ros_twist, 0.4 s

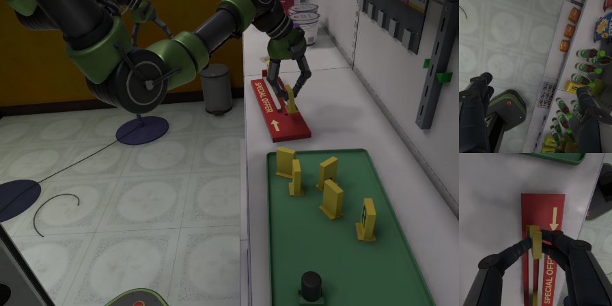R 610 -206 1058, -4 -10 -99, -87 49 -2, 6, tips 0 -12 144, 12 12 145, -12 10 146. L 640 497 1053, 14 3 -99, 82 -56 10, 126, tips 0 75 145, 12 -74 147, -12 -74 147. Base. Camera 7 -724 1438, 50 65 -57, 75 -66 -10

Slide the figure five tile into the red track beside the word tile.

right_twist: {linear: {x: 0.006, y: 0.012, z: -0.028}, angular: {x: 0.06, y: 0.29, z: -0.03}}
right_gripper: {position: 0.000}
right_thumb: {thumb_x: 0.000, thumb_y: 0.000, thumb_z: 0.000}
right_index: {index_x: 0.000, index_y: 0.000, index_z: 0.000}
right_middle: {middle_x: 0.000, middle_y: 0.000, middle_z: 0.000}
left_twist: {linear: {x: 0.001, y: 0.001, z: -0.001}, angular: {x: 0.00, y: 0.00, z: 0.00}}
left_gripper: {position: 0.126}
left_thumb: {thumb_x: 0.000, thumb_y: 0.000, thumb_z: 0.000}
left_index: {index_x: 0.000, index_y: 0.000, index_z: 0.000}
left_middle: {middle_x: 0.000, middle_y: 0.000, middle_z: 0.000}
cmd_vel: {linear: {x: 0.000, y: 0.000}, angular: {z: 0.000}}
